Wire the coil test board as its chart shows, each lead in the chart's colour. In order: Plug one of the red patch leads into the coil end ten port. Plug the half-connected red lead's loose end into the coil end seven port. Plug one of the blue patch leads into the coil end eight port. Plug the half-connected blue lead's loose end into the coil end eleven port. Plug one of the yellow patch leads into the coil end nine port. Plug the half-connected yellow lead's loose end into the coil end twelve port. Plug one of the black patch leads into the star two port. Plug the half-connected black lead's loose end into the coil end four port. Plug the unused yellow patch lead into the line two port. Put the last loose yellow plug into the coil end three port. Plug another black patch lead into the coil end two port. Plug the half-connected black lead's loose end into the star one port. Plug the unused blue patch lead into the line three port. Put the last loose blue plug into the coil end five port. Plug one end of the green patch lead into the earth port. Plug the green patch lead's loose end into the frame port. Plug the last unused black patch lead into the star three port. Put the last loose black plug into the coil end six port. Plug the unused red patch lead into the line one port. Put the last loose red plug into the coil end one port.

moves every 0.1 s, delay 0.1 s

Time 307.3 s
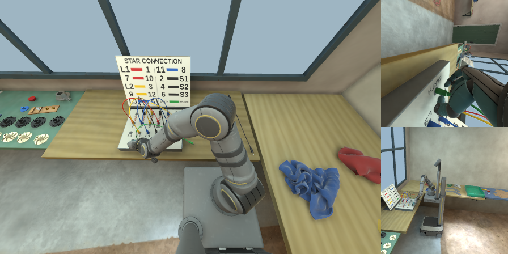C556 R431651330491572569401500486014t513522591i514559591m505536558e514556300 E500557

R505490483496496497500m500500503
R507495482494491494500
R509500482492488491500i500499500
R513504484490484488500
R517506486488481486500
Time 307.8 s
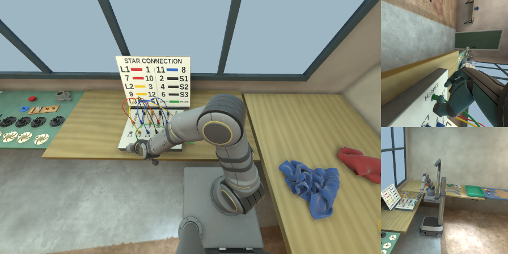C556 R433648322489576564403505478013t514521591i514558591m505536562e517552294 E500557

R522505489487479485500
R527504492488478486500
R534502495488478486500
R540502497487477487500
R547500499486477487500e512497501
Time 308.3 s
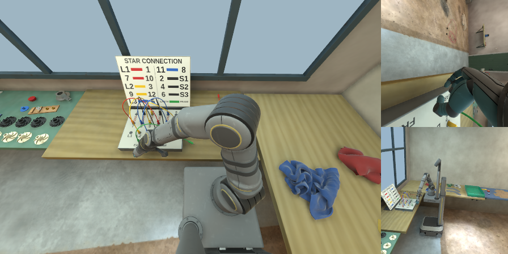C556 R443651317490588546417518447013t514522591i514558591m505536562e521549292 E500557

R551500500485476488500e510499503
R555499503484477487500
R557499507483478487500
R557499512482479486500
R556499516482480485500
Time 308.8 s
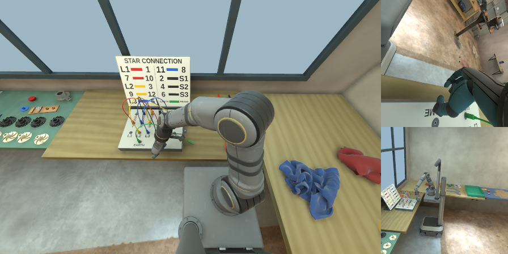C556 R464651317495597523444517419013t514522591i514558591m505536562e526549293 E500557

R552499519483481485500
R547498519485482485500
R538498517488485488500
R529498514491488490500
R519499510494492494500
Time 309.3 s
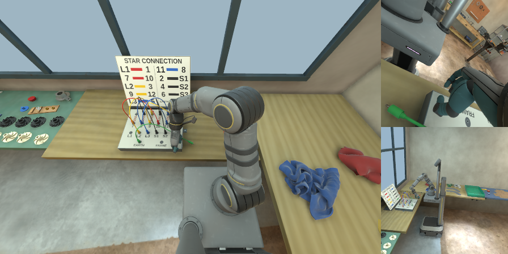C556 R486650323512599501472504404013t514522591i514558591m505536562e526554303 E500557

R512499507496495496500
hold
R503500501
hold
R501500500
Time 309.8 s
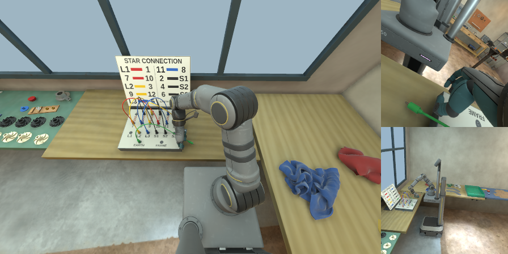C556 R491649326518598496479500402013t514522591i514558591m505536562e525557307 E500557

hold
R501500501t500497500i500502500
R503502504500501498500
R506505508499501495500
R510510515498502491500t500499500
R514514521497503489500
R515517521497503489500
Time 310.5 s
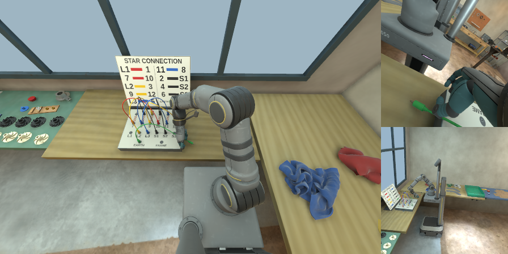C556 R493651329523597495478500402016t514519591i514559591m505536562e524559309 E500557

R513517517498503491500
R509515509
R505511504
hold
hold
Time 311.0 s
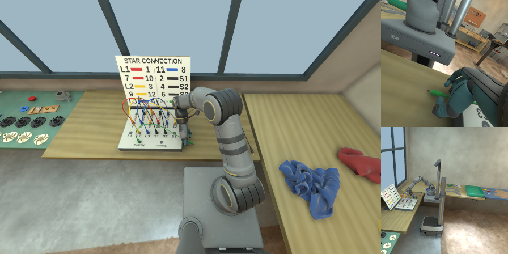C556 R498658335534593491475500403016t514519591i514560591m505536562e521566316 E500557

R501500500
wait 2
R503506496500500502500t500505500i500495500
R504513492501500504500
R504514492t501504500i501495500
R502511495t501502500i501495500
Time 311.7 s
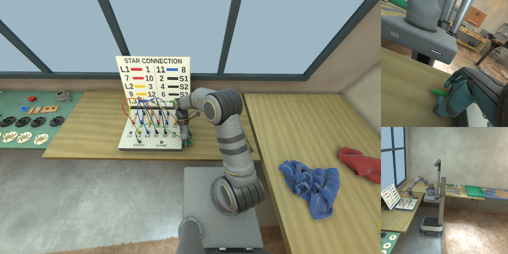C556 R499660334533594491475500403012t514522591i514556592m505536562e522566316 E500557

Rt501502500i501495500
Rt499497500i500495500
Rt499497500i500495500
Ri500495500
Ri501495500
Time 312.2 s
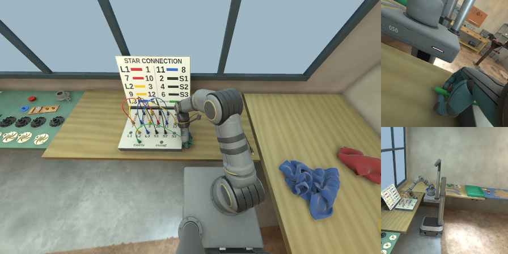C556 R499663332531595492475500403009t514522591i515549592m505536562e522566317 E500557

Rt500499500i501495500
Rt500501499i500499499
Rt501506498i501497497m500500499
Rt501505500i500498500m500500501
Rt501501500i500500501
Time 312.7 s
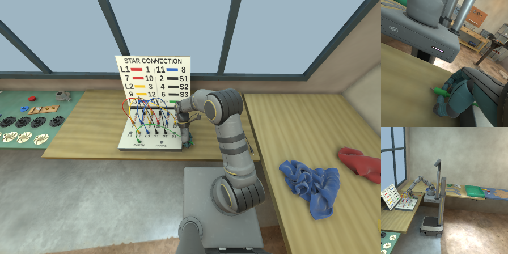C556 R499663332531595492475500403006t514522590i516545591m505536562e522566317 E500557

Rt500502499i500496498m500500499
Rt501509496i502490494m500500497
R501496500t501512495i503488493
R501492500i502490494m500500497
R501489500i502490494
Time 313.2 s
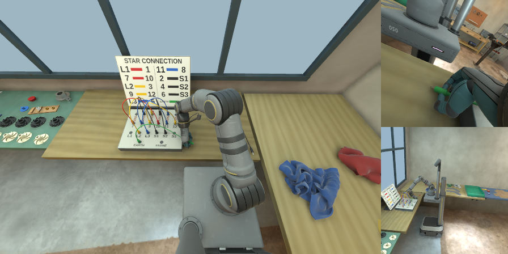C556 R499663332531595492475500403002t515525590i516543591m505537561e522566316 E500557

R501490500i502489493m500500497
R501493500t500511495
Rt500508497i501491496m500500497
hold
Ri501491495
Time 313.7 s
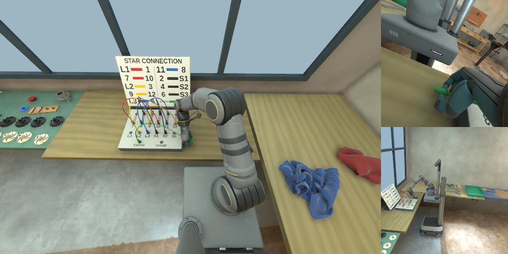C556 R499660332531595492475500403002t515526591i517543591m505537558e523564315 E500557

Rm500500497
Rt500507497i500493496
R501503501t500506497
R501506501m500500498
R501508500
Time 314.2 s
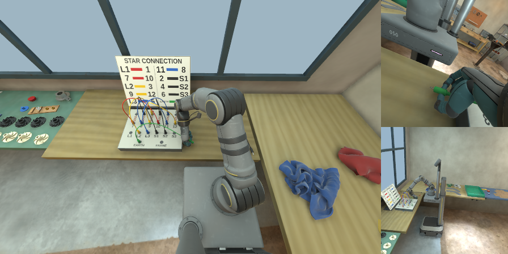C556 R499660332531595492475500403003t515525591i517543592m505538556e523565315 E500557

R500508500
R500506500
hold
hold
hold
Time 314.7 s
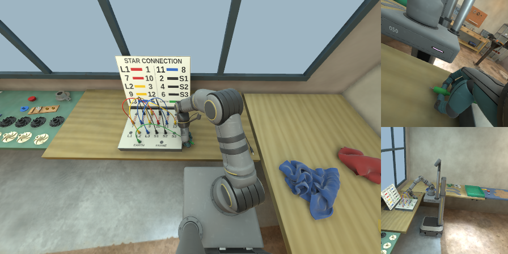C556 R499663332531595492475500403003t515525591i517543592m505538556e522566317 E500557

Rm500500498
Rt500504498i500495497m500500499
Rt500499500i499504499m500499502
Rt499494499i498514500m500498506
Rt499493500i498517500m500499506
Rt499494499i497515499m500500505
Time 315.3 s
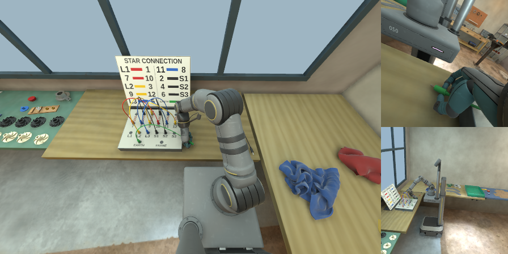C556 R499663332531595492475500403009t514522591i516551592m505537559e522566317 E500557

Ri498507500m500500502
Rt500499500i499502500
hold
Ri500499500
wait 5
R501498500
R500495501
R499491502
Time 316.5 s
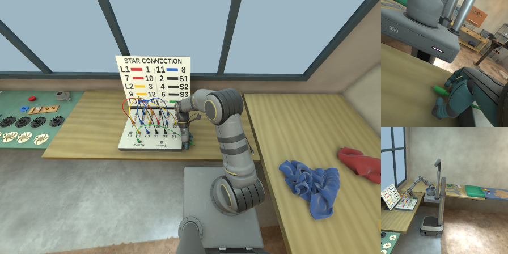C556 R499663332531595492475500403018t514518591i514561592m505537563e522566316 E500557

R498488504
R499487504
R499489504
hold
R500497501
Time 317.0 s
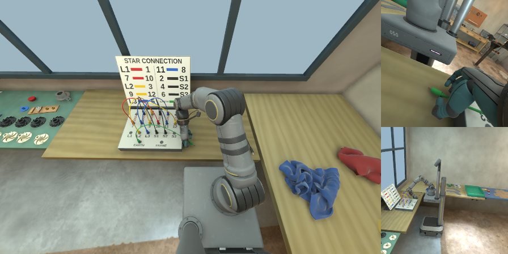C556 R498658334531595492475500403018t514518591i514561592m505537563e523565315 E500557

hold
hold
R504507497499510498500t500504500i500496500
R507514494498518495500t501505500i501495500
R507516494498517495500i501495500
R504511496i500495500e498504503
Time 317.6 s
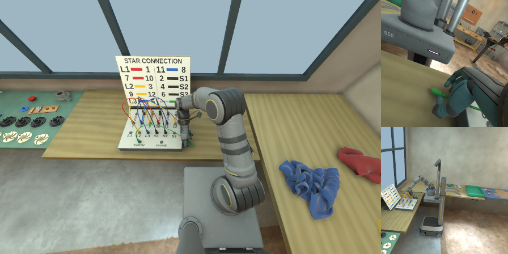C556 R499660333532594488466500406014t514520591i514558592m505537563e524565316 E500557

R502506499t500502500i501495500
R501502500t500502500i501495500
Rt500503500i501495500
Rt499498500i500495500
Ri500495500
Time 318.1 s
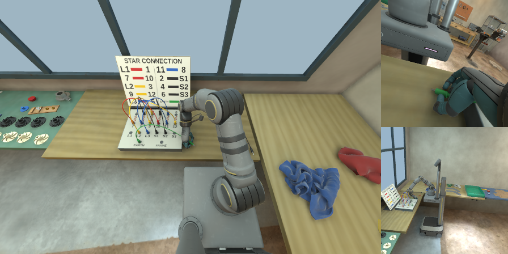C556 R500663332534593485459500409007t515524591i515551592m505537563e523567317 E500557

Ri500495500
Ri501495499
Rt500503499i500498499
Rt501508497i501496497m500500498
Rt501512496i501493495m500500497
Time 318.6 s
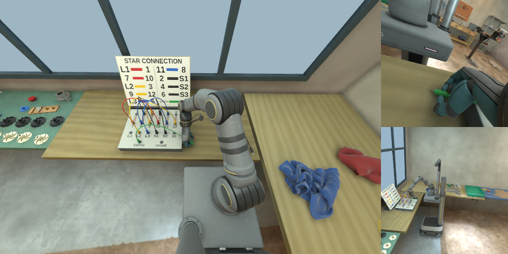C556 R500663332534593485459500409006t514522591i516544592m505537562e523567317 E500557

Rt501511495i502491494
R501499500i502489494m500500497
R501496500t501510495
R501492500m500500497
R500490500t501512495
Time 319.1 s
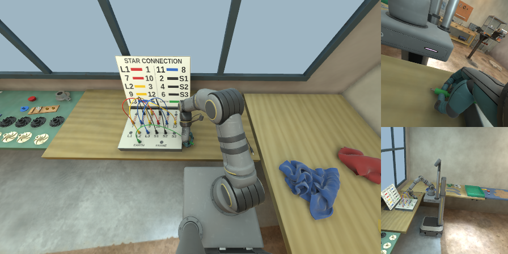C556 R500663332534593485459500409003t514526590i516545592m505537559e523566317 E500557

R500490500
R501493500i502488492m500500498
R501496500
hold
Rt502512494m500500498
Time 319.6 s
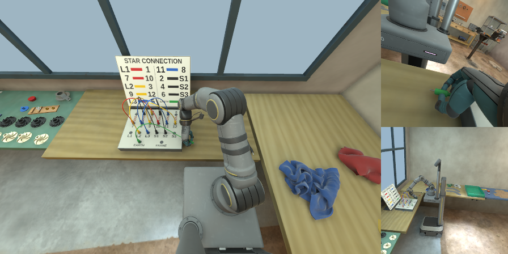C556 R500659332534593485459500409002t514526591i516545592m505537556e524565315 E500557

hold
R501499500t503514493i503487491m500500498
R503496501502500500500i503486490m500500498
R506493500505501500500t502515493
R508486497511502500500i503485490
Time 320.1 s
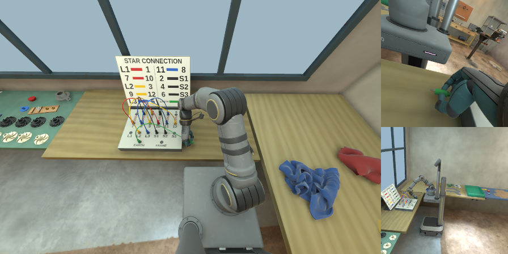C556 R500659332534593485459500409002t514526591i516545592m505538553e524564315 E500557

R507480491516504499500
R499476481520506499500
R488475470521508500500
R474479461520509501500
R461485455518510503500
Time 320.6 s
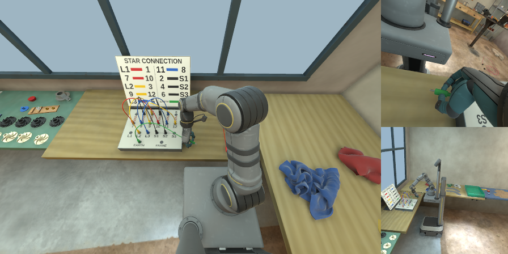C556 R501651327534594505453522415002t513526591i516544593m505538553e528551300 E500557

R451492454515509504500
R445496456512508505500
R441499459510507506500
R438502462510506507500
R436504465510505508500
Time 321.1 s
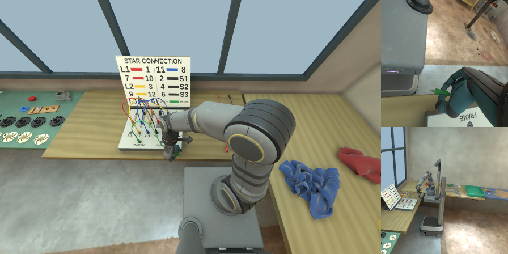C556 R480647309531592523441537428002t513526591i516544593m505538553e528545283 E500557

R434505467510503509500
R433506471511502510500
R433506474512501512500
R435505480514499514500
R440504487516497517500
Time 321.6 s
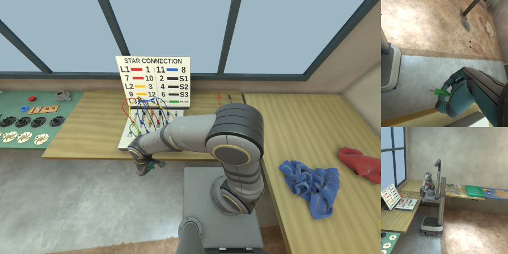C556 R451650294521591537432540438002t513526591i516544593m505538553e518548283 E500557

R454501498518494520500
R471497509518492522500
R494491521517490523500
R513488530514489522500
R529487535510489520500
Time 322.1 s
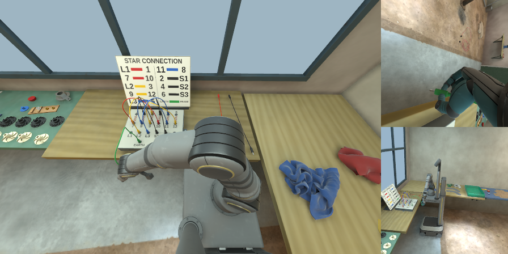C556 R433649294491581558426534442002t513526591i516544593m505538553e513549277 E500557

R538487538506490517500
R541489539503491514500
R541492538500492512500
R538496537497491510500
R535499538495491509500
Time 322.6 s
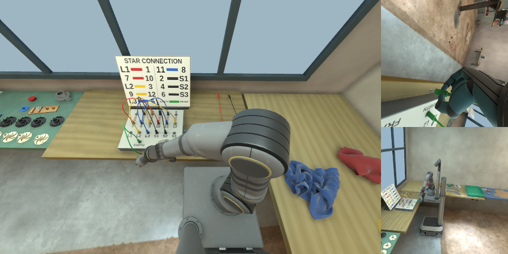C556 R446644310463569562428521434002t513526591i516544593m505538553e526544278 E500557

R530503539493491507500
R525505538491491506500
R519506534491492504500
R514507528492494503500
R508506520495496502500
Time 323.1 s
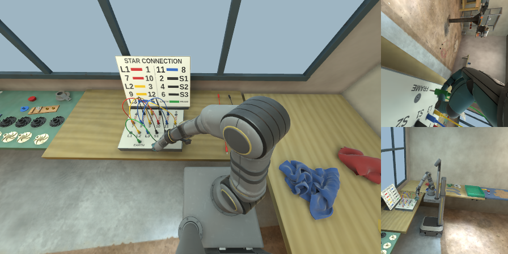C556 R457645326448570548436505423002t513526591i516544593m505538553e527546288 E500557

R504504512497497501500
R502502506
hold
hold
hold
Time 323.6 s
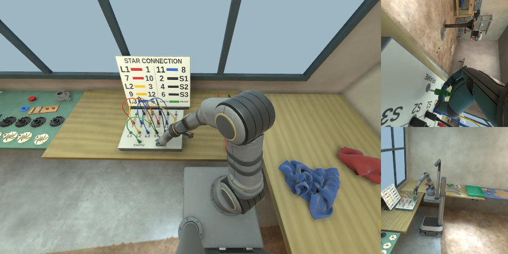C556 R459647331445572542439500420002t513526591i516544593m505538553e525549294 E500557

hold
hold
R500499501
hold
hold
Rt503515492
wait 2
R500500498
R500501496
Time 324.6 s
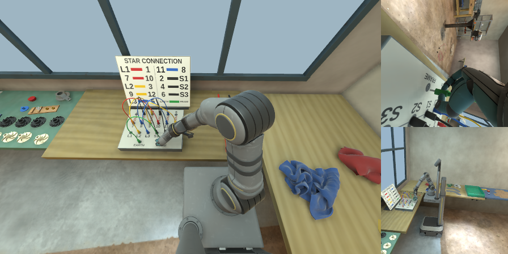C556 R459647331445572542439500420002t514526591i516544593m505538553e525549294 E500557

R499502495
R500503497e495500499
R500503499
R501503500
R501503500
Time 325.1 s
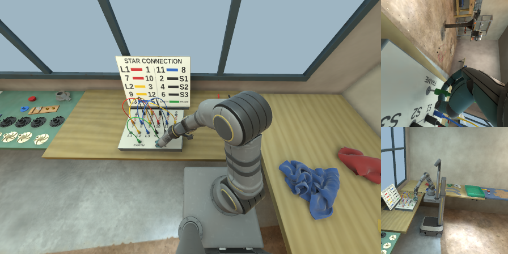C556 R458648330445572542439500420002t514526591i516544593m505538553e524549294 E500557

R501503501499500501500
R502503502496500503500
R503502503493500506500
R502501502494500505500
hold
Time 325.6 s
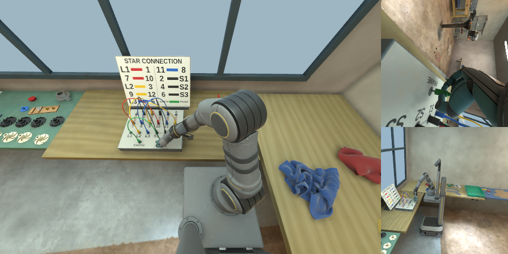C556 R459649330442572539440494421002t513526591i516545593m505538553e523551296 E500557

hold
hold
R502504501t504517491i504483487
R502508501t504521488i504481484
R502511500
R501511499
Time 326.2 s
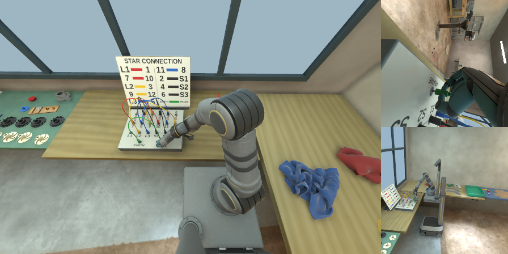C556 R459650330441571537440492421002t513526591i516545593m505537553e523552298 E500557

R502509500i505480483
R503509501
R503509503
R502508504
R500507504
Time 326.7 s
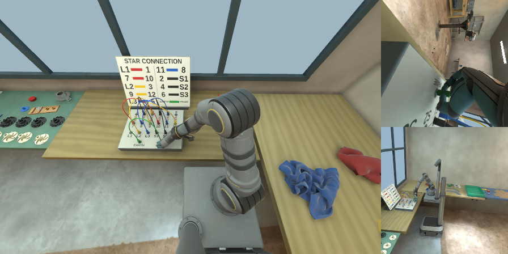C556 R459653330441571537440492421002t511527590i515545593m505538553e522553300 E500557

R498506503
R499506502
R501505501
hold
hold
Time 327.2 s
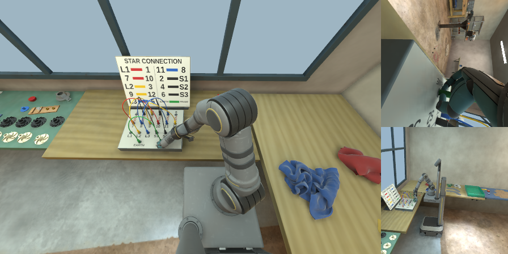C556 R459654331441571537440492421002t512527590i515545593m505537553e521553301 E500557

hold
R501505500t506522487i506478481
R501507499t506523485i506477479
R503507499
R505508500
